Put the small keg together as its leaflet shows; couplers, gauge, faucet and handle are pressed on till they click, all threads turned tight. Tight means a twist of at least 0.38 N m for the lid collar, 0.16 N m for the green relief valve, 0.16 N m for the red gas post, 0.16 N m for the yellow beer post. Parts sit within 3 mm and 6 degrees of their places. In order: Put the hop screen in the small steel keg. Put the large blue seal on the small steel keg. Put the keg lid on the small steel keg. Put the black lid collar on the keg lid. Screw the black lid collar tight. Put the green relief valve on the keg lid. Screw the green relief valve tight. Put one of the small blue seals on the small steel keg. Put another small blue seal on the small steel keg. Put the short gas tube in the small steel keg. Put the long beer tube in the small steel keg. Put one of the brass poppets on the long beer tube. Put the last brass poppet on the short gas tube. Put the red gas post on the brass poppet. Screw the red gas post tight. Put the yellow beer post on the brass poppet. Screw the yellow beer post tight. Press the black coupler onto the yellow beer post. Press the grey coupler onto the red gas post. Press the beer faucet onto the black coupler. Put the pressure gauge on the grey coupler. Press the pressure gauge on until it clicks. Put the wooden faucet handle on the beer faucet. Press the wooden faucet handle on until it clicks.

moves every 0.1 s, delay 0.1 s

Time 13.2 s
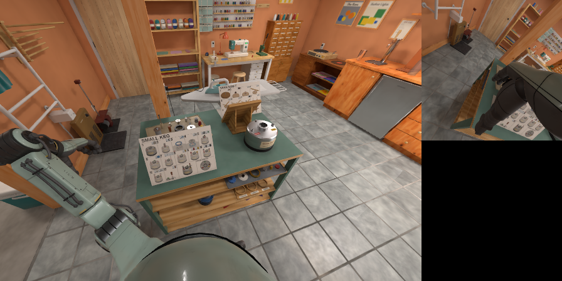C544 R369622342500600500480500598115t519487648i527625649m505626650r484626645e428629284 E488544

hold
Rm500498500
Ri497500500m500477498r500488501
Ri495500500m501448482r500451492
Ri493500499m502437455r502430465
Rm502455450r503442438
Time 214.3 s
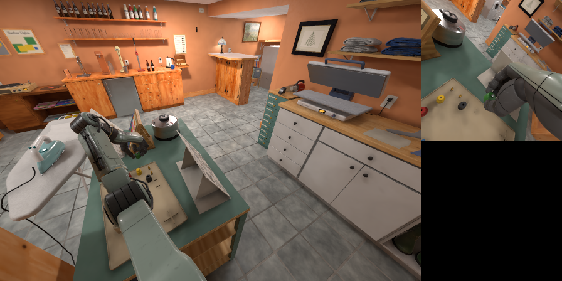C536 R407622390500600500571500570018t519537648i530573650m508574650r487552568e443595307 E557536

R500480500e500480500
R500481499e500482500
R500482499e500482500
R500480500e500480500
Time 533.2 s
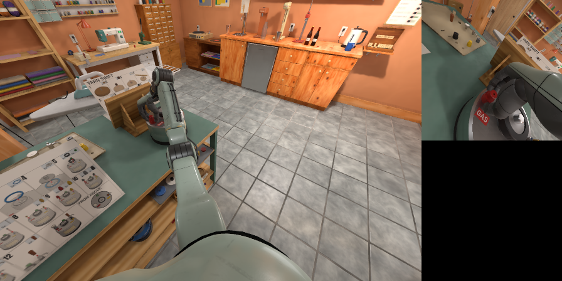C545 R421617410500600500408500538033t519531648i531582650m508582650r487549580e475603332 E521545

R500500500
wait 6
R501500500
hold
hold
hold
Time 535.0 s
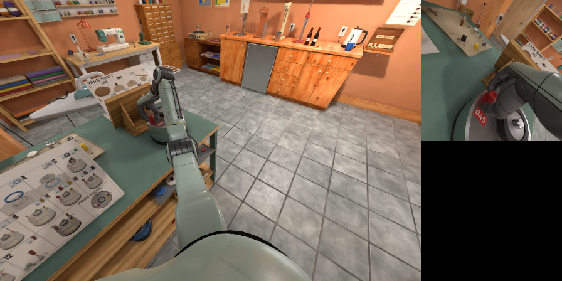C545 R421617410500600500403500524033t519530648i531582650m508582650r487549580e475599334 E521545

R500500499500490500500
R500499500500497500500
hold
hold
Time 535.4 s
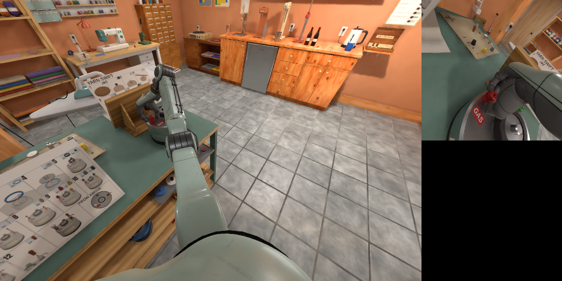C545 R421617410500600500401500511033t519530648i531582650m508582650r487549580e475593336 E521545

Ri500498500m500498500
Rt500504500i500494500m500495500
Rm500495500
Rt500499500i500494500m500495500
Ri500499500m500495500
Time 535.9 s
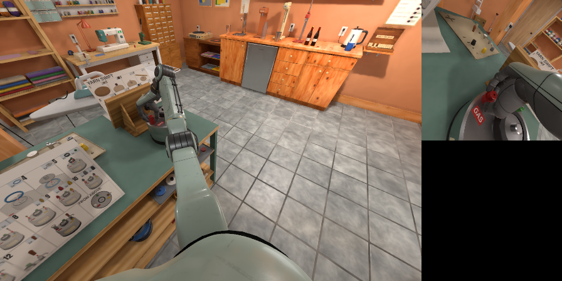C545 R421617410500600500401500511026t519532649i531577650m508578650r487549580e475593336 E521545

Rm500495500
Rm500494499
Rt501508499i499494499m500497499
Rt502521495i498488497m500491496r500500497
Rt504533489i498483494m499485492r500500496
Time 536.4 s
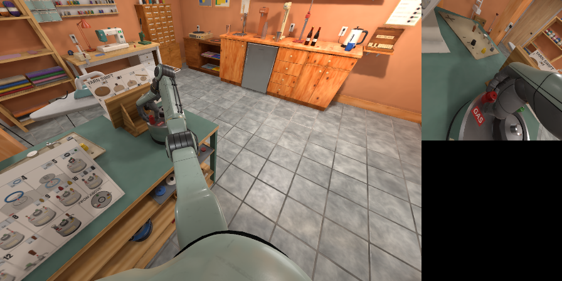C545 R420617410500600500401500511024t519531648i531575650m508573650r487549580e475593336 E521545

Rt503528491i498485495m499487493
Rt503526492r500500497
Ri497486495m499488495r500500497
Rr500500497
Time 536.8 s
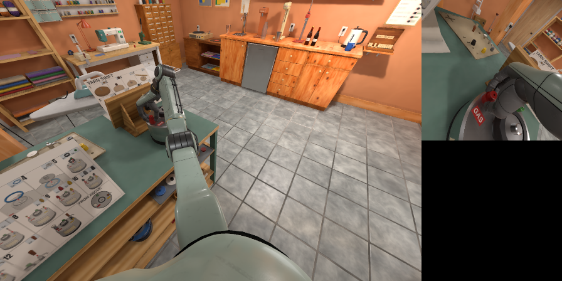C545 R421617410500600500401500511021t519533648i531574650m508572649r487549575e475593336 E521545

Rr500501497
R501500500500501500500r500501497
R501500500500507500500
R501500500500514500500r500501497
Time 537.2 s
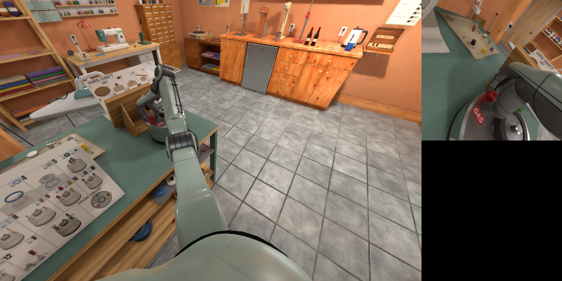C545 R421617410500600500401500513021t518533648i531574650m507572649r487550571e475593336 E521545

R500500500500518500500
R500500500500518500500t506527491i497484494m500488494r500501498
R500500500500517500500t507525492i497486495m500489495r500501498
R500500500500517500500t509529490i497484494m500487494
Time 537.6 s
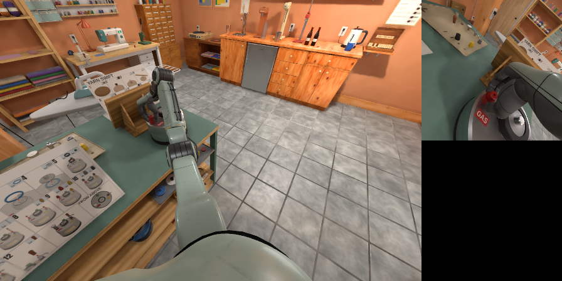C545 R421617410500600500408500539020t514534648i531573650m507572649r487551568e475602333 E521545

R500500500500518500500t511533488i497482493m500485493
R500500500500517500500t513536486i497480492m500484492
R500500500500510499500m499483492
Rt516536486
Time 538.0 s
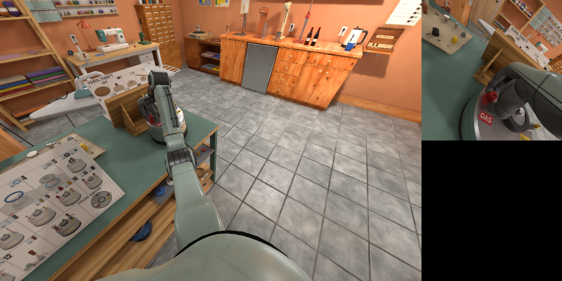C545 R421617410499600500420500560018t511535647i533572649m509572649r487551567e473608330 E521545

Rt517535486
R500499499500501500500
Rt518535486i494481492
Rt514527491i495485494m500488494
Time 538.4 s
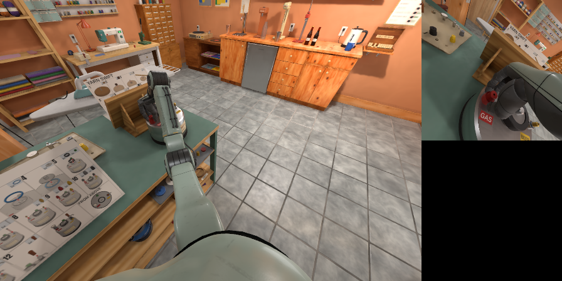C545 R421617410500600500420500560017t511536647i533572649m507571649r487551567e473608329 E521545

Rt505509498i498495498m500496498
Rt500499500i501499500m500501500
Ri501500500
Rt501500500
Rt501500500i500501500m500500499
